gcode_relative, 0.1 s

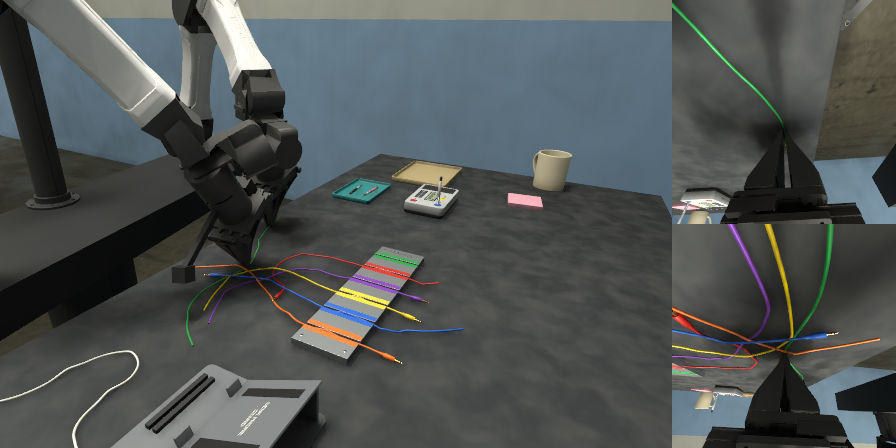R 370 -15 14, 8 57 -82, -99 13 0, 0. L 334 152 13, 7 34 -94, -98 18 -1, 3. Camera 699 -571 361, -27 88 -40, 95 31 2

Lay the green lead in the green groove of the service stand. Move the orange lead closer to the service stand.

T1 G91 G1 X-0.3 Y0.3 Z0.1 A-0.1 B0.4 C-0.3 S0.0
T2 G91 G1 X0.4 Y1.8 Z0.3 A0.0 B-0.1 C-0.4 S1.9
